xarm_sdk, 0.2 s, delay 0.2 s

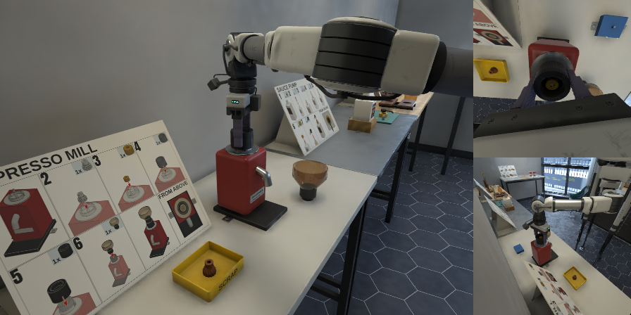R 847 -110 213, 0 0 -100, 15 -99 0, 59. Camera 524 583 471, 41 -83 -38, -90 -44 -1
arm.set_servo_cartesian([846.6, -110.2, 213.2, -180.0, -0.2, 8.5])
arm.set_gripper_position(457)

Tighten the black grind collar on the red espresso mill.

arm.set_servo_cartesian([847.6, -111.0, 213.2, -179.5, 0.4, -40.5])
arm.set_gripper_position(380)
